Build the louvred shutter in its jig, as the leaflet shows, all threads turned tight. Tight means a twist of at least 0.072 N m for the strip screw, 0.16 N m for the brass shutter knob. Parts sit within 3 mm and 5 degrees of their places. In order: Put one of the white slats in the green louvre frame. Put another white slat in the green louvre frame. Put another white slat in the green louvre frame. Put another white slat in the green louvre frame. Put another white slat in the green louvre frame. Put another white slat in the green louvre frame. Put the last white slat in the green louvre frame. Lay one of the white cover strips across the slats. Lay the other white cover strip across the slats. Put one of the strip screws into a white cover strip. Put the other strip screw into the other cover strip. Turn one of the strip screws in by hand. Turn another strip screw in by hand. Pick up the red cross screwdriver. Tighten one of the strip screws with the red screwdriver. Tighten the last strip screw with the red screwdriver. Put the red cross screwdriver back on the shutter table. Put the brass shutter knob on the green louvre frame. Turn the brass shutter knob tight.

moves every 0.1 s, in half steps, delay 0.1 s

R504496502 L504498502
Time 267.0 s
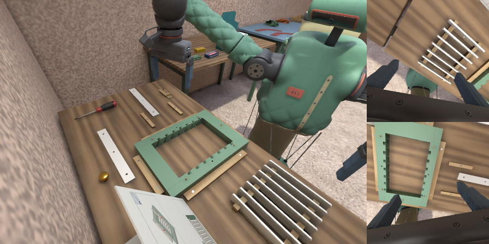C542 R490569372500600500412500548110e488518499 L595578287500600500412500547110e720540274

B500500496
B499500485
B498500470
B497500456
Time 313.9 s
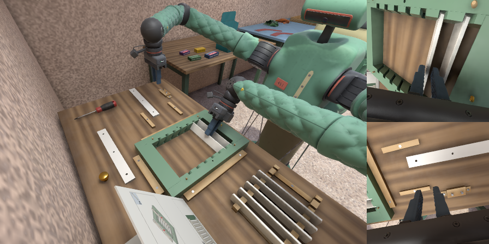C542 R470598426501600499438501578022e501546549 L529624370455582465565557550014e607556279

L564466449508500488504
L569480423510498485500
L573488409510498480500e616516439
L574488408511498479500e620514447
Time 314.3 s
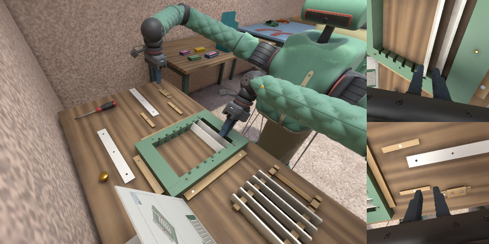C542 R470598426501600499438501578022e501546549 L544618356465589470570546554018e630554267

L573486414510498480503e618514455
L572486411510498480500e622520460
L572486411510498480500e620522466
L574486407510498480500e617526473
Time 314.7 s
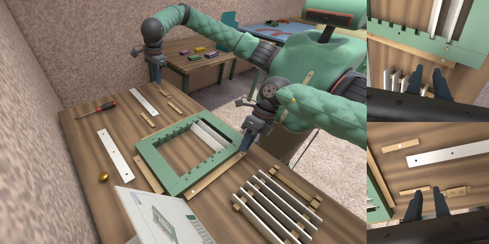C542 R470598427501600499438501578022e501546549 L557616340477594476575533558021e650555260

L573486409510498480500e614524479
L573486409510498480500e607526486
L572486411510500480504e601526492
L575486410509500479500e599524495
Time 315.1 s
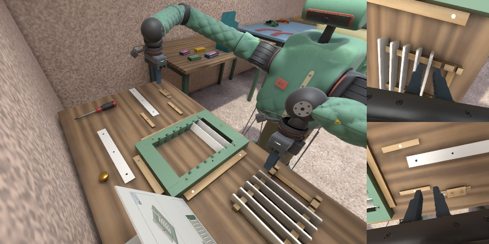C542 R470598426501600499438501578022e501546549 L573613319492599485578516560021e681561255

L575486410510498480505e590524501
L574484412510498480500e580522505
L557488430508498484500
L529492466
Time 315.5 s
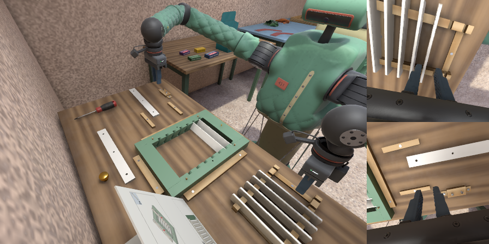C542 R470597426501600499438501578022e501546549 L588611301505600493579501562026e700566255

hold
hold
hold
hold
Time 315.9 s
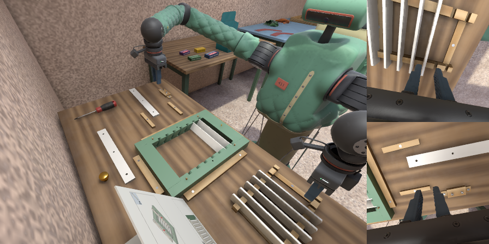C542 R470598426501600499438501578022e501546549 L588611300506600492579500562026e701566256

L481528521505500503497
L463560538511500509500
L462572540511500509500
L472564529509500508500e470520495
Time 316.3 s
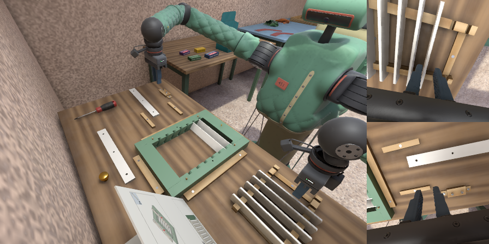C542 R470598426501600499438501578022e501546549 L583619305503600497579500562023e698568255

L486548517e481510497
L497536508
L502518501
hold
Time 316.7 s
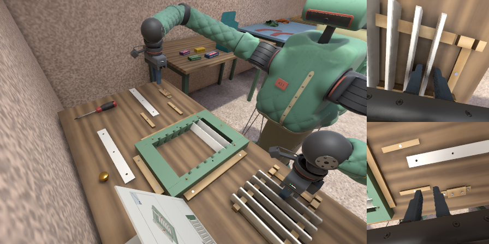C542 R470598426501600499438501578022e501546549 L581629308500600500579500562023e695571254

hold
L502498501500500500477
hold
hold
hold
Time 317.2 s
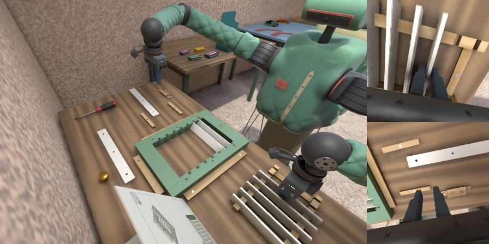C542 R470598426501600499438501578022e501546549 L581629307500600500579500562006e695571254

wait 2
L502488501
L502476501
L502458501
L501446503
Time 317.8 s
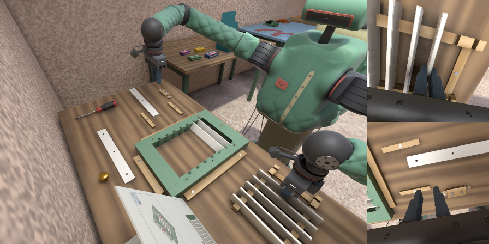C542 R470598426501600499438501578022e501546549 L581627307500600500579500562006e695571254

L492436512499500502500
L479440525497500505500
L458460549491500511500e436470499
L441484569486500515500e409468501
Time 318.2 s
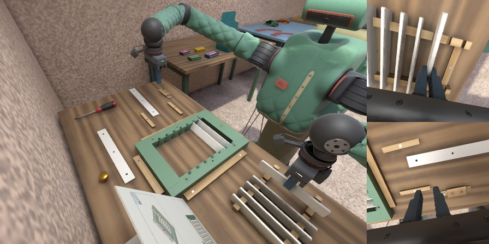C542 R470598426501600499438501578022e501546549 L578614311498600498578503562006e689565254

L431496581485500516500e390468505
L428500585484500518500e382474509
L428500585485500519500e378476516
L430500586485500519500e373476523
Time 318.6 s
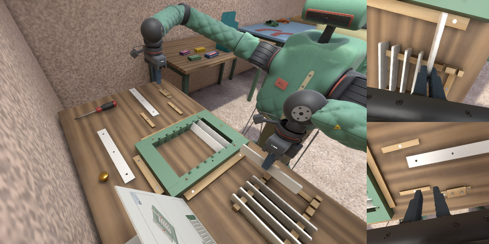C542 R470598426501600499438501578022e501546549 L563614327486598486577519561006e666558256

L427498586485500519500e373474527
L427498586484500521500e369476537
L428498585484500518500e370476542
L432498582484500518500e373482549
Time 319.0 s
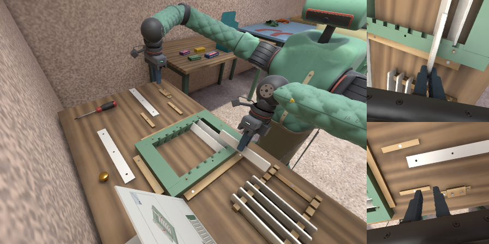C542 R470598426501600499438501578022e501546549 L547614345473593475573536558006e639552264

L432498582485500519500e375486557
L429498583485500519500e377488561
L435502570486502517500e393490562
L441510557489502514500e410498554
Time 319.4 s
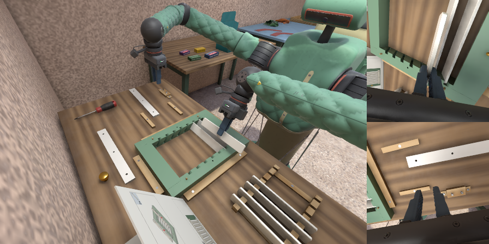C542 R470598426501600499438501578022e501546549 L532615362462586465568551553006e615547276

L456524524493500510500e443514532
L469534499497500505500
L486524489
L497508493
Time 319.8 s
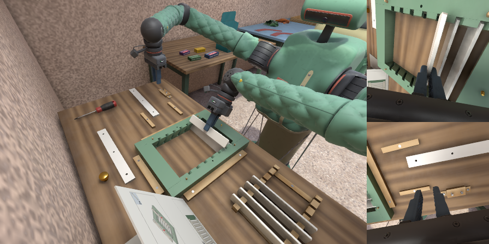C542 R470598426501600499438501578022e501546549 L524619367458582461565557550006e608549280

hold
hold
hold
hold
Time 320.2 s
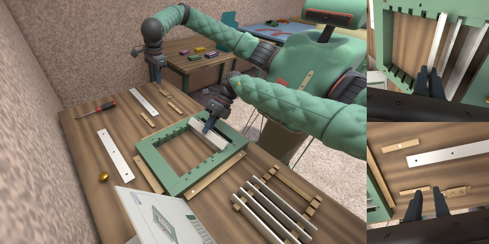C542 R470598426501600499438501578022e501546549 L523621366457582462565557550006e608550280

L504496498
L504496498
hold
hold
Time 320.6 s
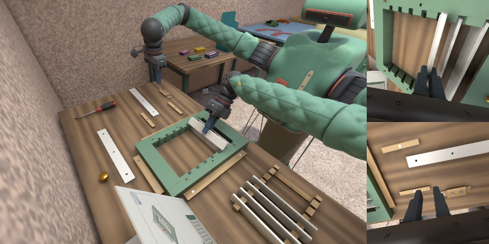C542 R470598426501600499438501578022e501546549 L523621366457582462565557550006e608550280

L498506496
L494512494
L493512496
L496506500502500501500
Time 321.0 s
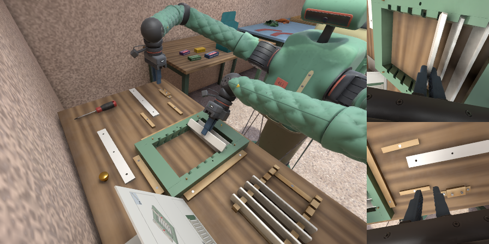C542 R470598426501600499438501578022e501546549 L522623365457582462565557550006e607551280

L497504501503500502500
L497508498504502505500
L494516491504504505500
L491524485
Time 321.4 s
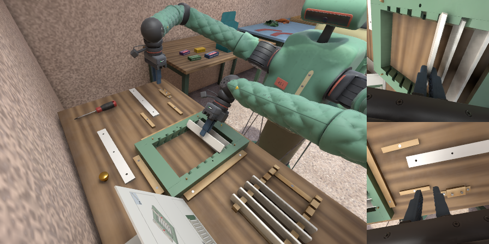C542 R470598427501600499438501578022e501546549 L521625365455581463564558550006e608553279

L488528482
L489528483
L493520488
L495520490501500498500
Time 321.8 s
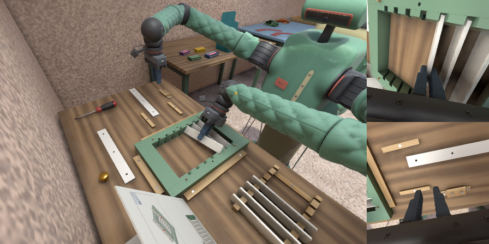C542 R470597427501600499438501578022e501546549 L519627364454581464564558550006e608556278

hold
L497518491
L498516492
L504504498
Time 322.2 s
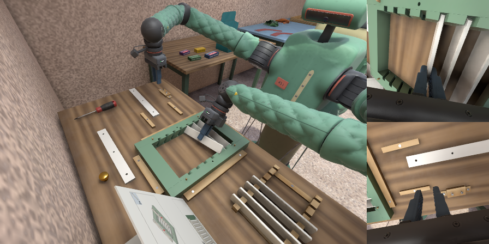C542 R470598426501600499438501578022e501546549 L519628363454582465565558550006e608556278

L509492504502500501500
L515482507505504503500e512498493
L518472512510508507500e524498485
L523462515514512511500
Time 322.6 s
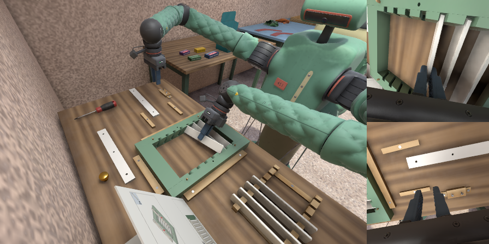C542 R469598426501600499438501578022e501546549 L519627364452582468564558551006e611556276

L527460517515514510500
L525470516
L522484514506504499500
hold
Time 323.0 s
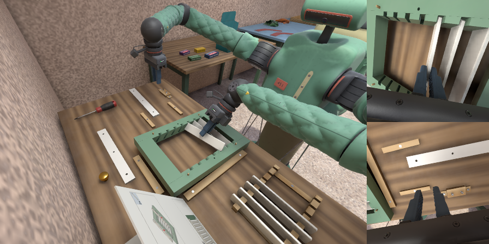C542 R470598426501600499438501578022e501546550 L521622365445580475563559550006e616556273

hold
L518490512503502495500
hold
L512490508
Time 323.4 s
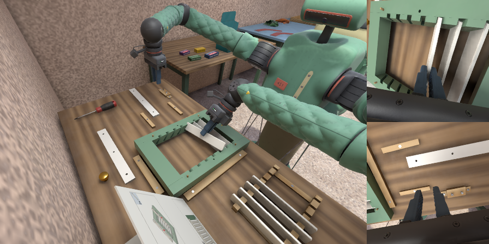C542 R470598426501600499438501578022e501546550 L522622366446581476564558550006e616557273

L499502497
L494510494
L494510494
L498506496
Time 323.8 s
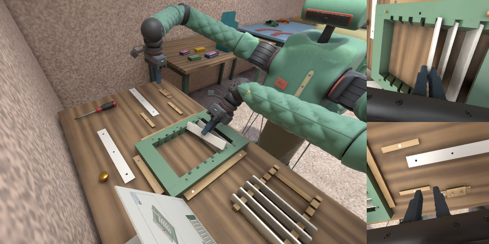C542 R470598426501600499438501578022e501546549 L522623366446581477565557551006e616557273

L499504497
L498504496
L498506496
L496506495
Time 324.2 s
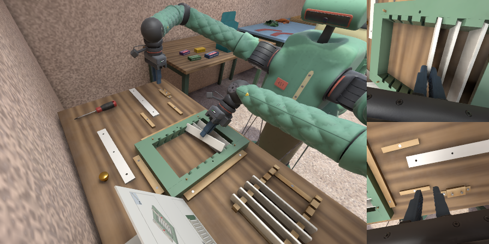C542 R470598426501600499438501578022e501546549 L521624365446581477565557551006e616558273

L498506496
L498504496
hold
L501502498
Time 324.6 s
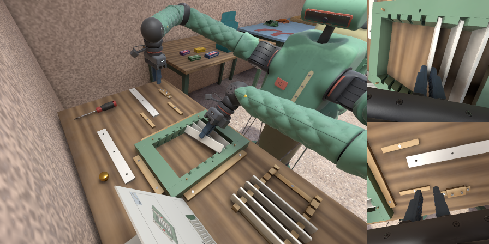C542 R470598426501600499438501578022e501546549 L520625365447581476565557550006e616559273

hold
hold
L503498499
L503496499500500500510
L503496499500500500508
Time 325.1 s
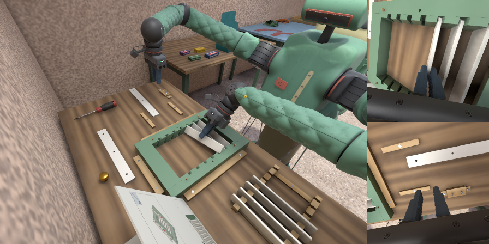C542 R470598426501600499438501578022e501546549 L520626364446581476565557550006e616559273

hold
hold
L506492502
L524468506
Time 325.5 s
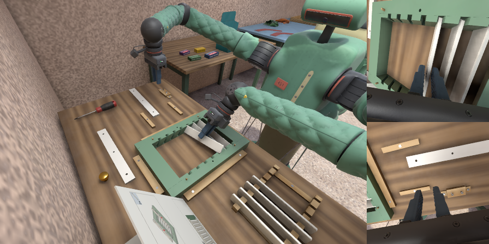C542 R470598426501600499438501578022e501546549 L520626364447581476565557550014e616559273

L546444506498498499493e519468496
L562448478493494496500e538460489
L568470446487490491495
L556494436488488490500
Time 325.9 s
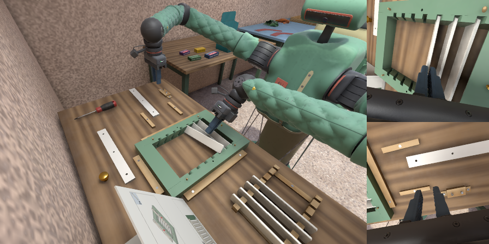C542 R470598426501600499438501578022e501546549 L528618364448581474565557550004e620553272

L537506447491490492500
L513516465494494494500
L499522480
L492518490
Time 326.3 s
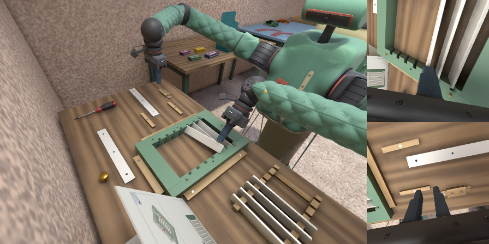C542 R470598426501600499438501578022e501546549 L535619353455582465565557550000e628552268

L491518492
L489522491
L487526487
L485532486
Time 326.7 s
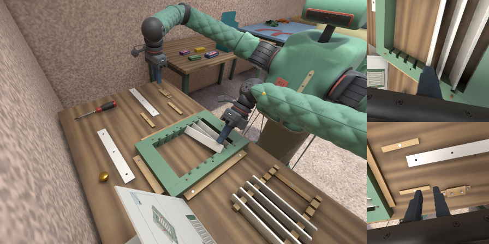C542 R470597427501600499438501578022e501546549 L535620352455582464564558550000e627553268

L487536487e495520497
L484540485
L482544484
L480546482
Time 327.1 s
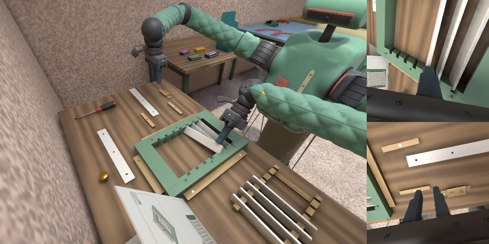C542 R470597427500600499438501578022e500546548 L534620352455581463564559550000e627552269

hold
R499500497 L499500497500500500510
L499500497500500500505
hold
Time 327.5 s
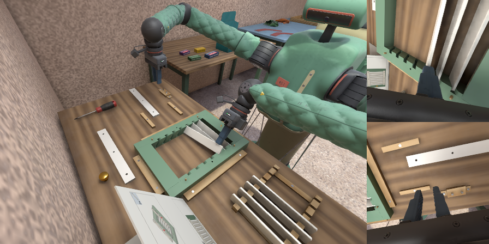C542 R470598426501600499438501578022e500546548 L534620352456581462564559549000e626552269

hold
hold
hold
hold
